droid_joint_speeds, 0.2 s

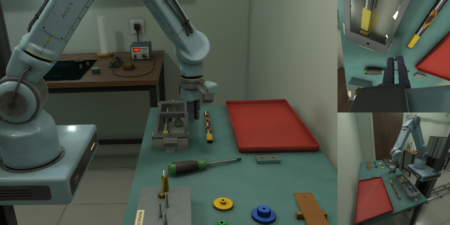R joints -7 31 12 117 -21 38 -112, 489 120 93, 0 0 -100, 79 61 0, 8. Torso joints 449. Base. Camera 481 -853 498, -6 93 -37, 100 4 -5

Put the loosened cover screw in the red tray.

[-0.42, 0.26, -0.53, -0.63, 0.40, 0.35, 1.54, 1.00, 0.000, 0.000, 0.000, 0.00]
